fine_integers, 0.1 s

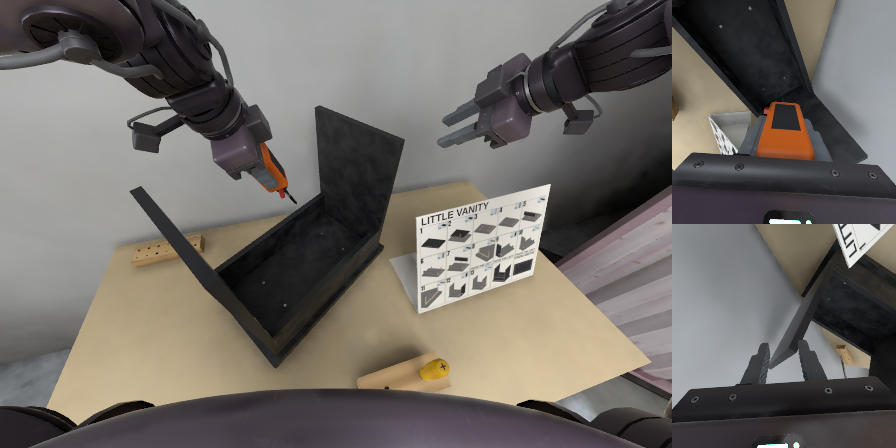R 527 -208 1225, 55 42 -72, -83 29 -47, 36. L 458 120 1189, 37 -18 -91, 90 31 31, 42. Base. Head 0 50. Camera 132 -1 1431, 64 0 -77, 0 -100 0
52706,-20830,122522,-15262,18199,-491,3583,45759,11958,118867,16385,21771,1162,4182,0,0,0,-15,8714

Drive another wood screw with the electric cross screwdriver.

52719,-20818,122539,-15269,18202,-497,3583,47046,17030,119443,15112,23100,1084,3184,-4,-11,2,-15,8714
